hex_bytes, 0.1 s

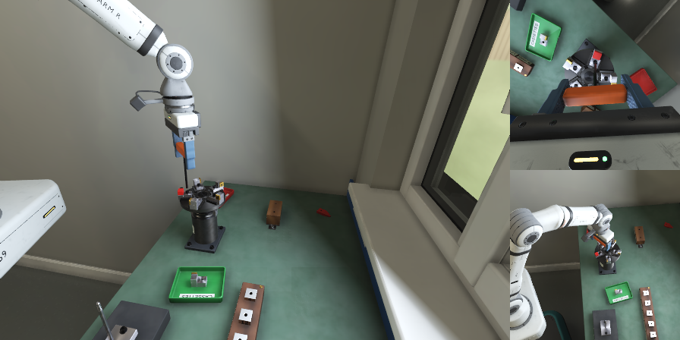R -174 247 578, -1 100 1, -54 -1 84, 75. Base. Camera 514, 1 43 90, 100 -2 0

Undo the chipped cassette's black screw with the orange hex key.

8017FE822800800800671800800800
